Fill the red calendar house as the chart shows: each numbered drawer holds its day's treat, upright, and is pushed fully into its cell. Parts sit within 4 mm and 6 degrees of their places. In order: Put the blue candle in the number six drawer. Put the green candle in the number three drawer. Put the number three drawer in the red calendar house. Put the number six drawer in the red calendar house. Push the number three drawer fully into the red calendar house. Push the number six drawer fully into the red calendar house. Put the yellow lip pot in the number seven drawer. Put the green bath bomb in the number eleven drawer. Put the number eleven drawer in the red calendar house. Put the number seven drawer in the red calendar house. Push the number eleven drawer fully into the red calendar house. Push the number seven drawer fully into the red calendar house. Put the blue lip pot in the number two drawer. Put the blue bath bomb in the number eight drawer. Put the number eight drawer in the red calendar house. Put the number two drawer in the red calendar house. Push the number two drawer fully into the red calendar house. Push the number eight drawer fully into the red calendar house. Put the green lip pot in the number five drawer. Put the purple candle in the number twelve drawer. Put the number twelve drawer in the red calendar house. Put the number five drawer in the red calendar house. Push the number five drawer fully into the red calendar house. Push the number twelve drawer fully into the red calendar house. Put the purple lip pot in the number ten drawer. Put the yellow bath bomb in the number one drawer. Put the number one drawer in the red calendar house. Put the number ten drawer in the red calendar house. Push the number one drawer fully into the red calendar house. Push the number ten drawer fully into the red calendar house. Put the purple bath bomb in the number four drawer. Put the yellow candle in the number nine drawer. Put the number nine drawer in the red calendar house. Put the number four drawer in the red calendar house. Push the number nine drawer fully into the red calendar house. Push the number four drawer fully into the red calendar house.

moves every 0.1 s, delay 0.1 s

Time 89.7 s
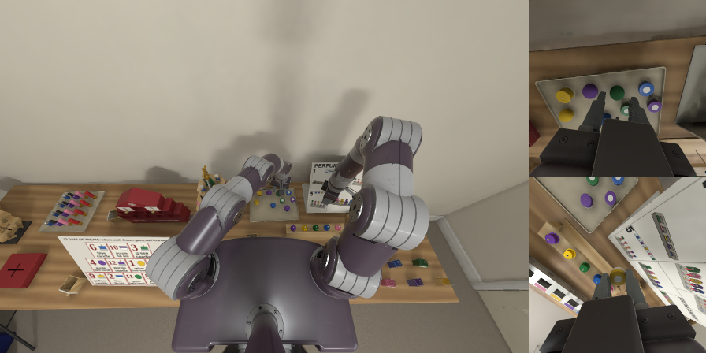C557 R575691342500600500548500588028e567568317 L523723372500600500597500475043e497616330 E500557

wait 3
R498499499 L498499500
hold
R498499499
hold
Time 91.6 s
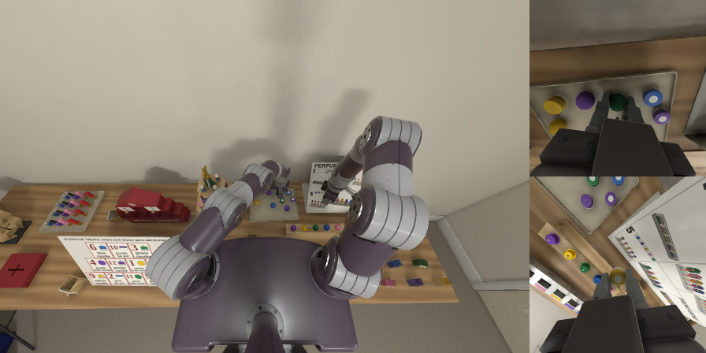C557 R575691342500600500548500588028e566568317 L522732372500600500597500475030e497625330 E500557

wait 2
L499484498
L499467498501499499500
L500453499
L499447499
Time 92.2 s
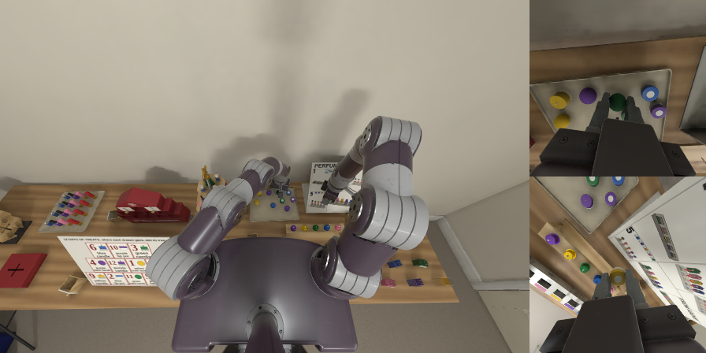C557 R575691342500600500548500588028e566568317 L522726372500600501597500476030e497618330 E500557

L498443499
L497442498499501501500
L492444494499502501500
L486446490499503500500
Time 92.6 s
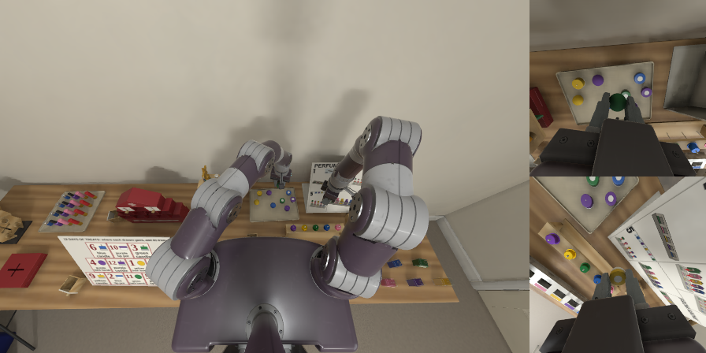C557 R575691342500600500548500588028e566568317 L522706372501600501597499476030e496597329 E500557

L475452483499506500500
L466461477499509500500
L458469473499510500500
L455477471498511500500
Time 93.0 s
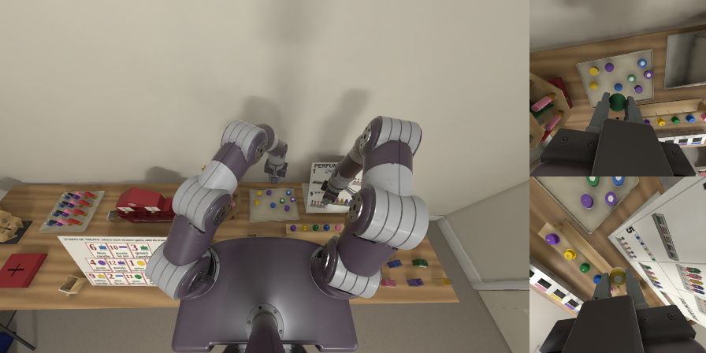C557 R575691342499600500548500588028e566568317 L513684366501600501595499468030e489575324 E500557

L453482470498512500500
L453483469499512500500
L453483469499511500500
L453482469499512500500
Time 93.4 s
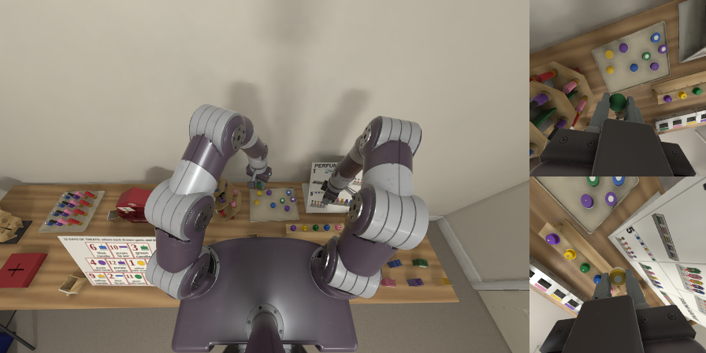C557 R575691342500600500548500588028e567569317 L495676354502600500588498453030e478561317 E500557

L453482469499512500500
Re500500499 L453483468499512500500e473476482
L453483469499512500500
L454483470499512501500
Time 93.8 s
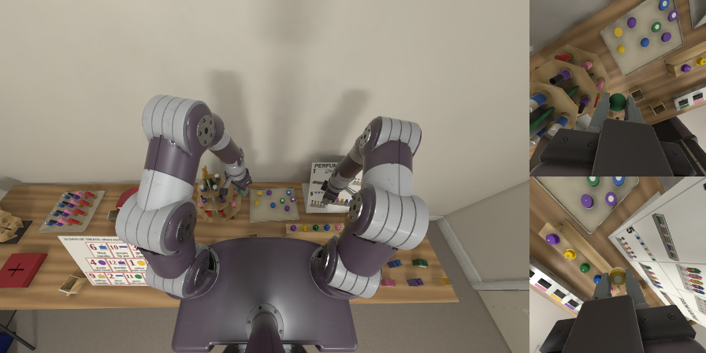C557 R575692342499600500548500588028e567569317 L476670342504600499579497439030e466551309 E500557

L453483469499512501500
L453483469499512500500
L452484471499513500500
L451485476499516501500
